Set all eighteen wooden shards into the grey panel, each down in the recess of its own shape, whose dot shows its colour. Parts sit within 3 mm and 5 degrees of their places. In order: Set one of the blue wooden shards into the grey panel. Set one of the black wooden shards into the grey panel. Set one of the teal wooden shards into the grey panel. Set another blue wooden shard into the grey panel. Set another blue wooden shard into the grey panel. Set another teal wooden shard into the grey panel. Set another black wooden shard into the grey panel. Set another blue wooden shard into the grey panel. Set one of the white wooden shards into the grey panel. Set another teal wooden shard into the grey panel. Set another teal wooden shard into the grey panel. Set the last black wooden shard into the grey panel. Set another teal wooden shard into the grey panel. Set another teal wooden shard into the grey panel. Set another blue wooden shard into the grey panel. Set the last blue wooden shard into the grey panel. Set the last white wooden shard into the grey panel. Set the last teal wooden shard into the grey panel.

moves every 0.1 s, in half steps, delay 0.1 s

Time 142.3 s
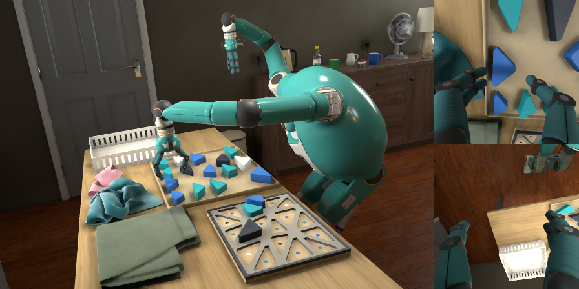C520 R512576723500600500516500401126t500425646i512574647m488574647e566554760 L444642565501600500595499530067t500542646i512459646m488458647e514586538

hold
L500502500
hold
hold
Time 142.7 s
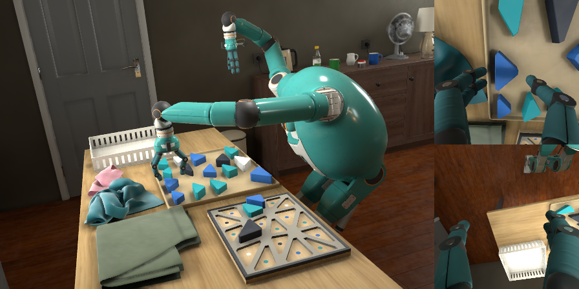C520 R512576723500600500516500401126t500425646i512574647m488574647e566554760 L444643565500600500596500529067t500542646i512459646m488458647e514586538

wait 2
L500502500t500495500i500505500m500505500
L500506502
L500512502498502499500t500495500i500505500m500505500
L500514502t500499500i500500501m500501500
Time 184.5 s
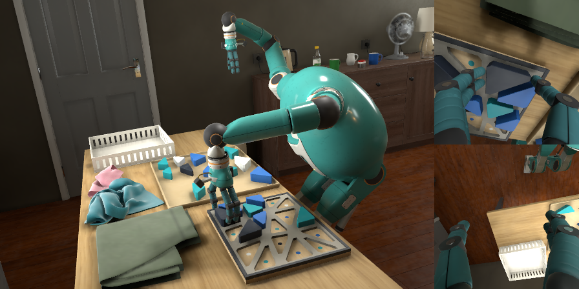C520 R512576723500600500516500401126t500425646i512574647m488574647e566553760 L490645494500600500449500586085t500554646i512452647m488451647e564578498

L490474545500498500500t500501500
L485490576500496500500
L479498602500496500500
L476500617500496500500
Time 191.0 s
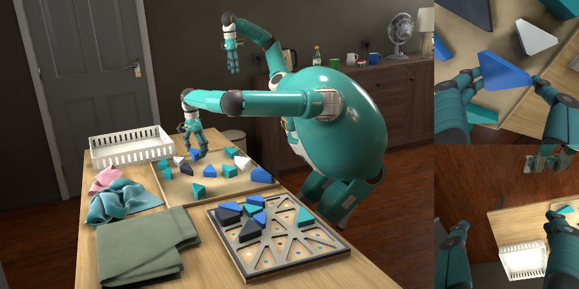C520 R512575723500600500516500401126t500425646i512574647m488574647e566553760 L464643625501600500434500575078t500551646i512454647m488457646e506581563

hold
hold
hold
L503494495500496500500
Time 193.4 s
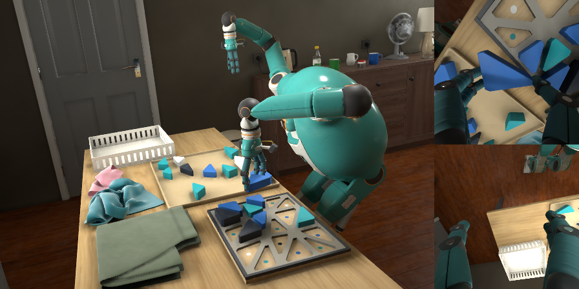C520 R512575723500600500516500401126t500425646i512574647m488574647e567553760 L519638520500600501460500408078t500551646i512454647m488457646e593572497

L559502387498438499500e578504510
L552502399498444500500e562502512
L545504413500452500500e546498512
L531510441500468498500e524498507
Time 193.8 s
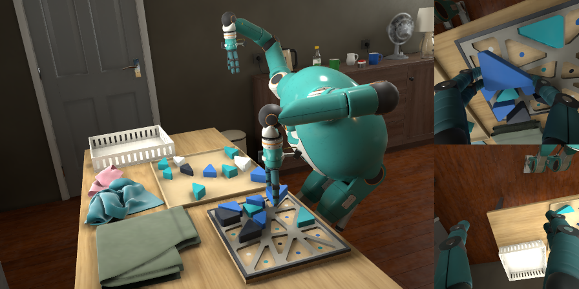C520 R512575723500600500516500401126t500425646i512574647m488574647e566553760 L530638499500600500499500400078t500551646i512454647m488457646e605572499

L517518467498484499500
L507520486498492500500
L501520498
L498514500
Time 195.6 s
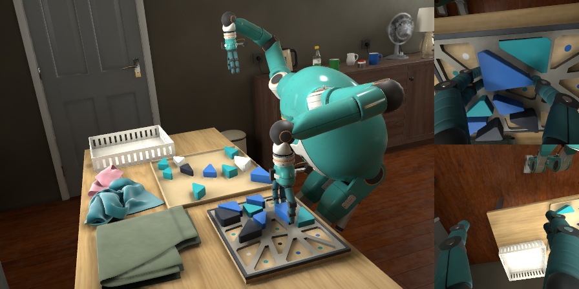C520 R512576723500600500516500401126t500425646i512574647m488574647e567553760 L535648491500600500515500401078t500551646i512454647m488457646e607572499

L500508500
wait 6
Lt500495500i500503500m500505500
Lt500501500i500500501m500501500
L500498500t500502500i500498500m500498500
L500496500t500503500i500497500m500497500
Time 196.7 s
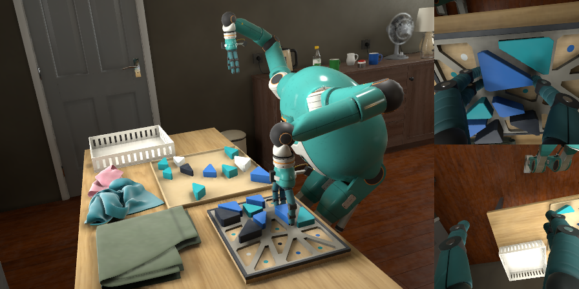C520 R512576723500600500516500401126t500425646i512574647m488574647e567553760 L535649491500600500515500401080t500552645i512453647m488456646e607572499

L500488500t500503500i500496500m500496500
L500478500t500503500i500496500m500493500
L497466505500502500500t500501500
L491458514500504500500t500499500
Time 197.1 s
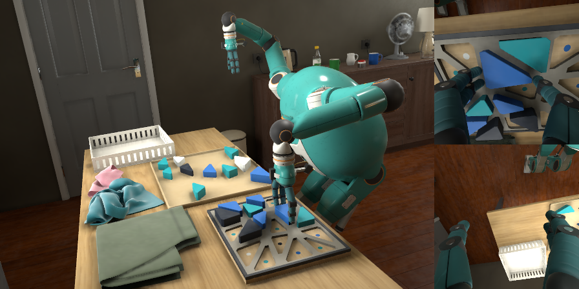C520 R512576723500600500516500401126t500425646i512574647m488574647e567553760 L535646491500600500515500401087t500555646i512450647m488452647e608571500

L476470537500510500500e482508494
L459488559500518500500
L443498581500524500500t500499500
L435502598500528500500
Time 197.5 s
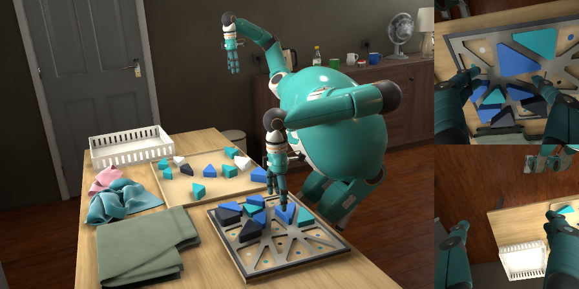C520 R512576723500600500516500401126t500425646i512574647m488574647e566553760 L529640498500600500507500400089t500554646i512449647m488448647e604572499

L430502605502530500500
L428500605502530500500
L428500605500530500500
L428500605500530500500
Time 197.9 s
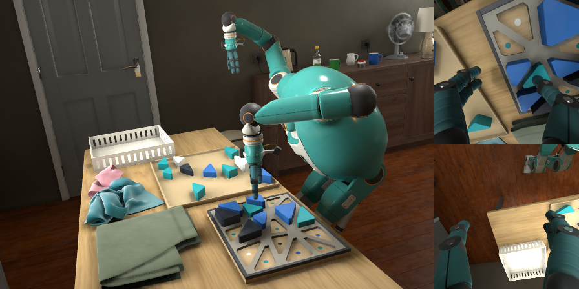C520 R512575723500600500516500401126t500425646i512574647m488574647e566553760 L513640523500600500482500402088t500554645i512449647m488448647e579573496

L430500603502530500500e388502521
L430500605502532501500e390498530
L430498605500532502500
L430500605500530500500
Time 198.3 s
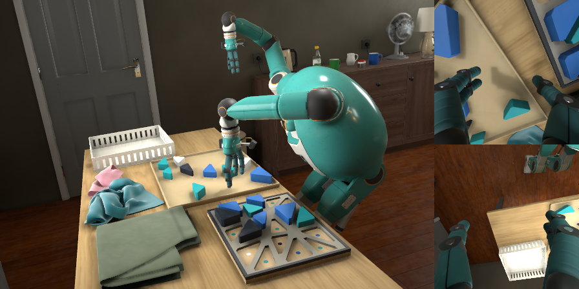C520 R512576723500600500516500401126t500425646i512574647m488574647e566553760 L497640547500600500459500409088t500554645i512449647m488448647e553574503

L430500603500530500500
L428500605500530502500e399506569
L430500605500530502500e407502578
L430500605500530502500e415504584
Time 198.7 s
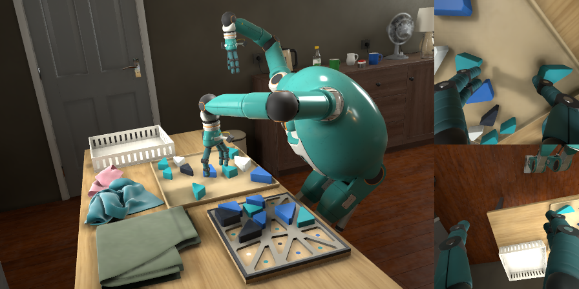C520 R512576723500600500516501401126t500425646i512574647m488574647e566553760 L483640567501600500442500419088t500554645i512449647m488448647e536575513

L432500603500530502500
L430500603500530502500
L430500605500532502500
L432500603500530502500
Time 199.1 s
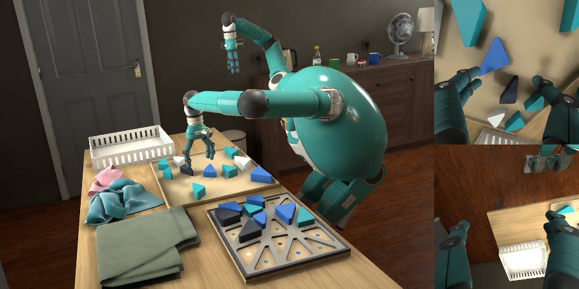C520 R512576723500600500516501401126t500425646i512574647m488574647e566553760 L468640590501600500424500435088t500554645i512449647m488448647e517577534

L432500603500530502500
L431502601500530502500
L439506589500526502500
L453508569500520502500
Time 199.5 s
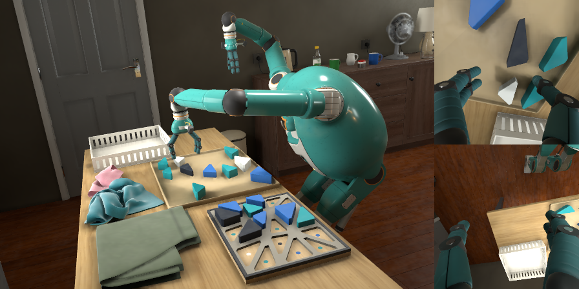C520 R512576723500600501516501401126t500425646i512574647m488574647e566553760 L453640613501600500411501454088t500554645i512449647m488448647e507581561

L471510542500512502500
L484510518500506502500
L493508506
hold
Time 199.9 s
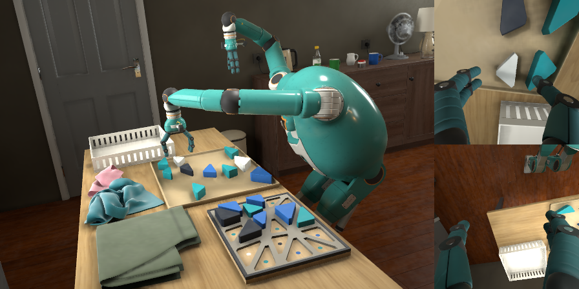C520 R512576723500600500516500401126t500425646i512574647m488574647e566553760 L446642623501600500407501464088t500554645i512449647m488448647e505584578

hold
hold
hold
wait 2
L500502500t500491500i500507499m500509500
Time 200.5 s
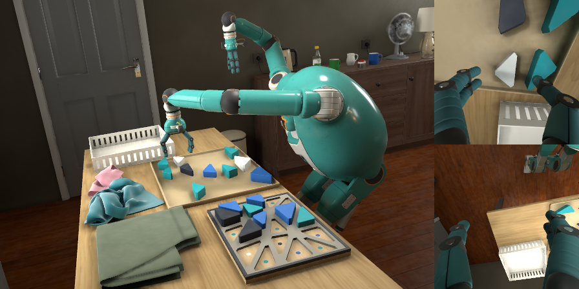C520 R512576723500600500516500401126t500425646i512574647m488574647e567553760 L445643623500600500407500464088t500554645i512449647m488448647e505584578

L500504500t500488500i500511499m500512500
L500506500t500489500i500511500m500512500
L500506502t500493500i500512500m500512500
L500504502t500496500i500511500m500510500
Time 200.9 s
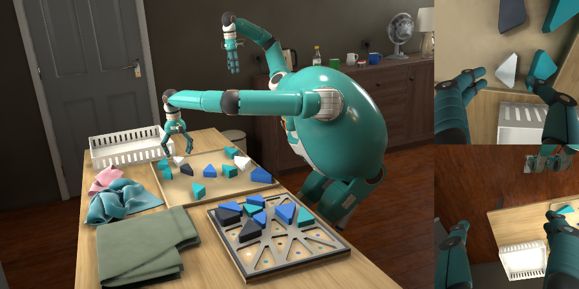C520 R512576723500600500516500401126t500425646i512574647m488574647e567553760 L445644623500600500407500464067t500543646i512459646m488459647e505585578

L500504502500502500500t500496500i500505500m500505500
L500504502t500496500i500505500m500504500
L500504502t500495500
L500504500t500495500
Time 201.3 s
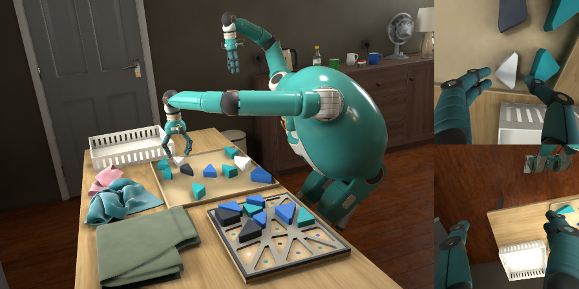C520 R512576723500600500516500401126t500425646i512574647m488574647e567553760 L446645624500600500406500465053t500537646i512467647m488467647e505585578

L500508500t500499500i500501500
L500516500t500496499i500504499m500504499
L500522500t500498500i500501500m500501500
L500522500t500496500i500502500m500502500
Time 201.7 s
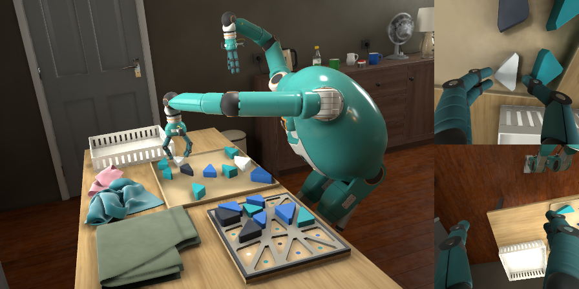C520 R512576723500600500516500401126t500425646i512574647m488574647e567553760 L446648624500600500406500465047t500533645i512470646m488470646e505587578

L500518500t500499500i500499500m500499500
L500512500i500499500m500499500
hold
hold
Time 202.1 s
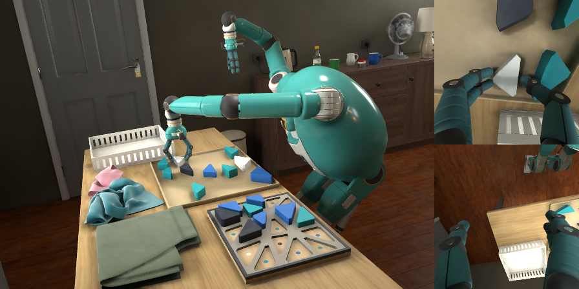C520 R512576723500600500516500401126t500425646i512574647m488574647e567553760 L446650624500600500406500465046t500532645i512469646m488469646e505589578

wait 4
Lt500496500i500504500m500504500
hold
Lt500496500i500504500m500504500
Lt500496500i500504500m500504500
Lt500496500i500504500m500504500
Lt500496500i500504500m500504500
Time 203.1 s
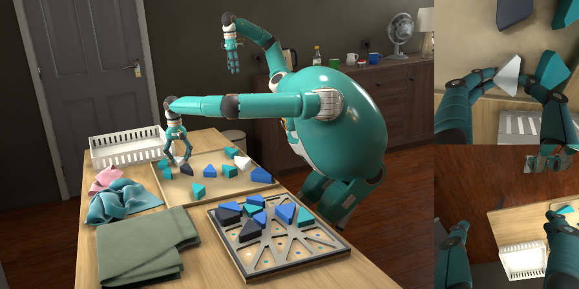C520 R512576723500600500516500401126t500425646i512574647m488574647e567553760 L446650624500600500406500465036t500527645i512474646m488474646e505588578

Lt500501500i500501500m500499500
Lt500497499i500501499m500502499
Lt500494498i500504499m500504499
Lt500492498i500505499m500506499
L500496500t500494499i500504500m500504500
L500488500i500504499m500504499
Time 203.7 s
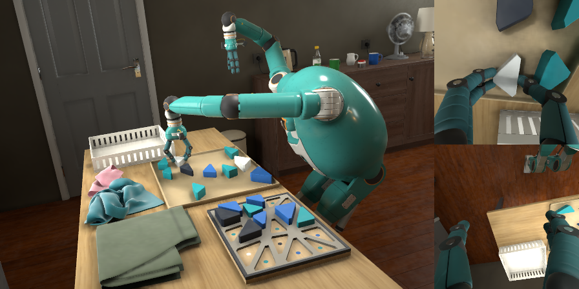C520 R512576723500600500516500401126t500425646i512574647m488574647e567553760 L446650624500600500406500465034t500526645i512475646m488474646e505588578

L500476500
L500466500
L500464502
L500468502
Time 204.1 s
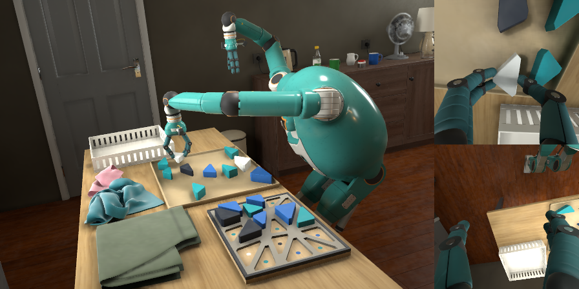C520 R512576723500600500516500401126t500425646i512574647m488574647e567553760 L446644624500600500406500465034t500526645i512475646m488475646e505585578

L500480500
L500492498
hold
hold
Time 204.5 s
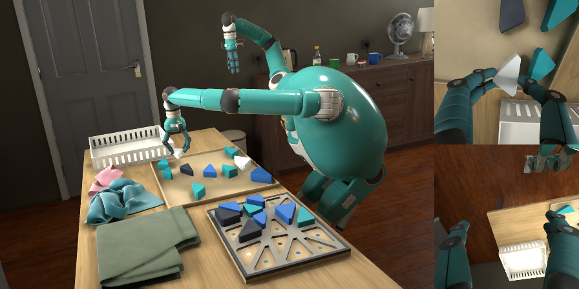C520 R512576723500600500516500401126t500425646i512574647m488574647e567553760 L446641624500600500406500465034t500526645i512475646m488475646e505584579

L503494495
L509488487498502500500
L525486465500508500500
L539488441500514500500
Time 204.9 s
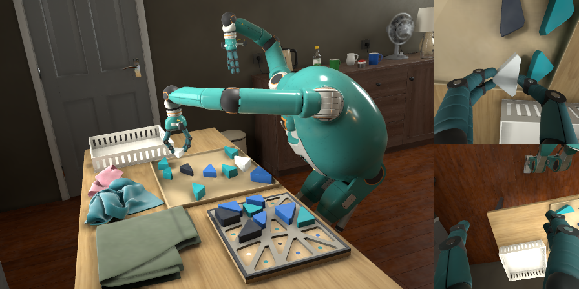C520 R512576724500600500516500401126t500425646i512574647m488574647e567553760 L448639620500600500406500467034t500526645i512475646m488475646e505582572

L555494421500518500500
L569498410500520498500t500493498i500505499m500505499
L573500402501522498500t500492498i500506499e542486375
L573500402501524498500m500506499e549486386
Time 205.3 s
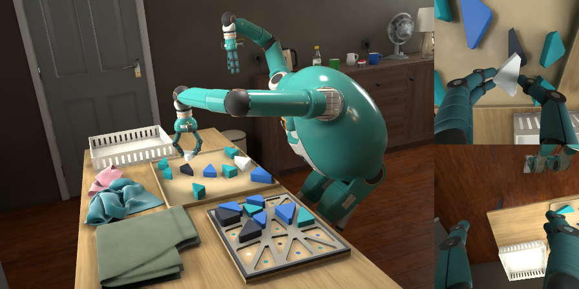C520 R512576723500600500516500401126t500425646i512574647m488574647e567553760 L460638604499600500402499479034t500526645i512475646m488475646e509579551

L575500402500524498500
L577500401500522498500
L577500401500522498500
L578500403500524498500
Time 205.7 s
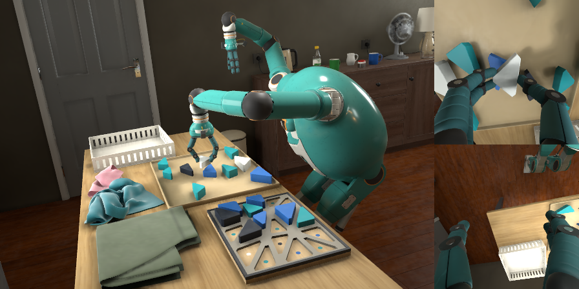C520 R512575723500600500516500401126t500425646i512574647m488574647e566553760 L479638579499600500400499499033t500526645i512475646m488475646e527577521

L578500405500524498500
L580500403500522498500e601488424
L580500405500522498500
L579500407500522498500
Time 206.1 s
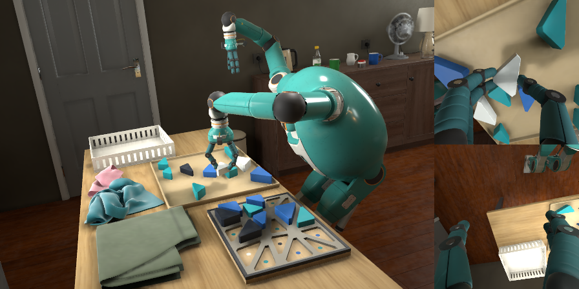C520 R512575723500600500516500401126t500425646i512574647m488574647e566553760 L494638561499600500401499514033t500526645i512475646m488475646e543576508

L581500407500522498500
L581498407500522498500
L581500407500524498500
L581500409500524500500
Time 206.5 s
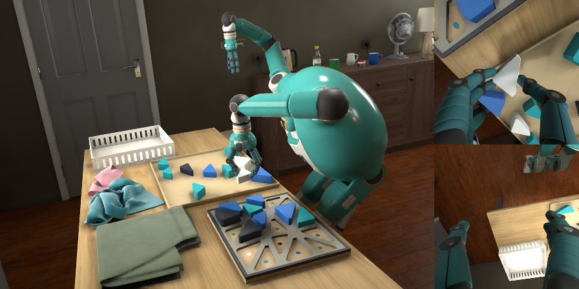C520 R512576723500600500516500401126t500425646i512574647m488574647e566553760 L515638538500600500406500533033t500525645i512475646m488475646e577573497

L583500410500522500500
L583500410498522499500e622490512
L577502416498520499500e607494520
L565504429500518498500e589496522
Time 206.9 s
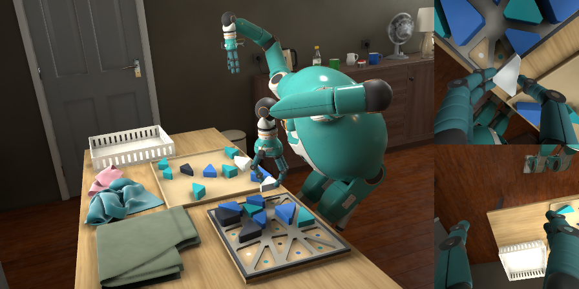C520 R512575723500600500516500401126t500425646i512574647m488574647e566553760 L532638519499600500412499548033t500526645i512475646m488475646e605570499

L548512450500514498500e556498518
L528518471500508500500e531500511
L513520485
L503518495
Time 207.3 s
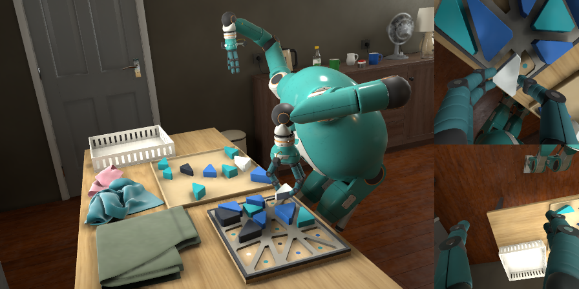C520 R512576723500600500516500401126t500425646i512574647m488574647e566553760 L540642511500600501416499554033t500525645i512475646m488475646e613570502

L500514500
L500508500
L500502500
hold
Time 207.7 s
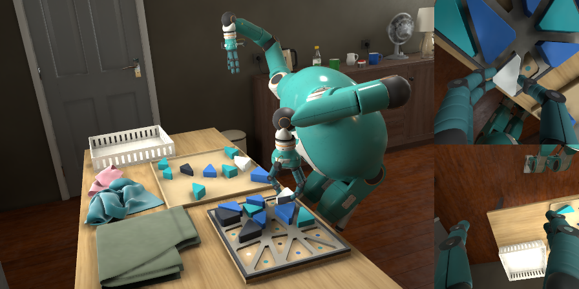C520 R512576723500600500516500401126t500425646i512574647m488574647e566553760 L540644511500600500416500554033t500525645i512475646m488475646e613570502

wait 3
L500504500500502500500
L500508500
L500510498
L501512498
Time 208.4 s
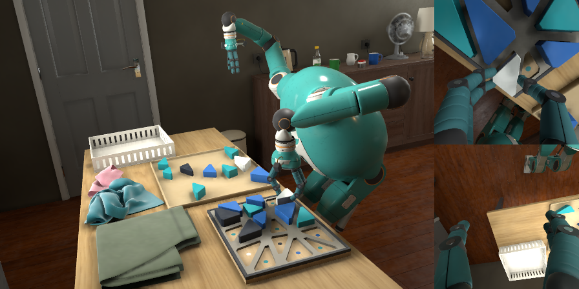C520 R512576723500600500516500401126t500425646i512574647m488574647e566553760 L540645511500600501416500555033t500525645i512475646m488475646e612570502

L502512500
L500512500
L500512500
L500512500
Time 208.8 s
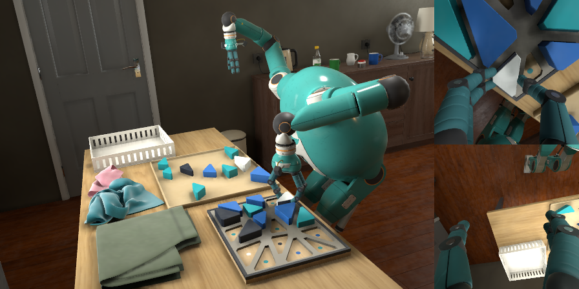C520 R512576723500600500516500401126t500425646i512574647m488574647e566553760 L540648511500600501416500555033t500526645i512475646m488475646e612570502

L500508500
L500504500
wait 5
Lt500496499i500503499m500503499
L500500500t500499500i500501500m500501500
L500498500t500502500i500498500m500498500
L500496500t500503500i500497500m500497500
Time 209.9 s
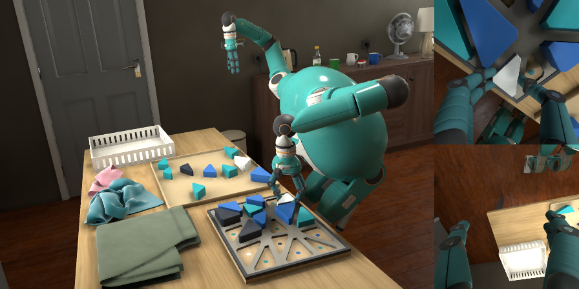C520 R512576723500600500516500401126t500425646i512574647m488574647e566553760 L540649511500600500416500555034t500526645i512475646m488475646e612570502

L500488500t500502500
L498478500
L495466503
L489458513500502500500
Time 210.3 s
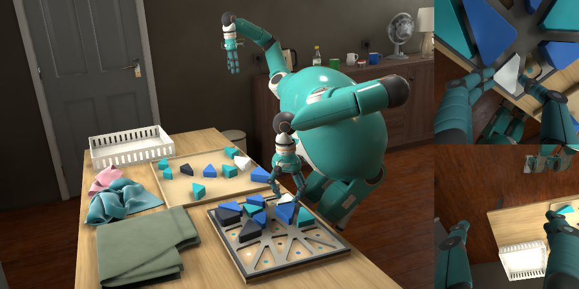C520 R512576723500600500516500401126t500425646i512574647m488574647e566553760 L540645511500600500416500555039t500529645i512472646m488472646e612569502

L472470529500506500500
L452488550500508500500
L437498571500512498500t500501500
L430502585500514498500
